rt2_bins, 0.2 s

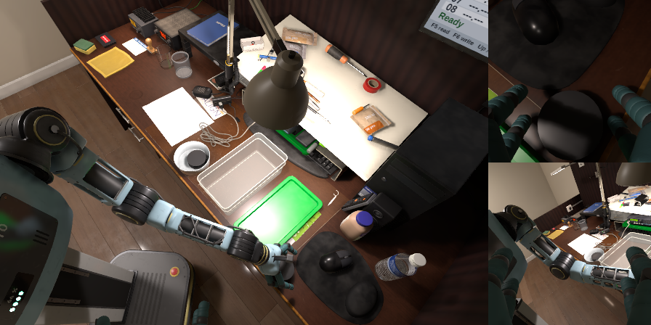R 382 -64 473, -28 94 -19, 91 20 -38, 112, tips 19 -66 131, 19 66 131, -19 66 131, -19 -66 131. L 629 88 35, 63 -10 -77, -15 -99 0, 85, tips 19 51 131, 19 -50 131, -19 -51 131, -19 51 131. Camera 507 -47 900, -4 51 -86, 100 6 -1

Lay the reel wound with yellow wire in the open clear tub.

0 128 128 128 128 128 128 0 128 128 128 128 128 128 128 128 128 128 128 128 128 128 128 128 128 128 60 128 128 128 128 128 128 128 128 128 128 128 128
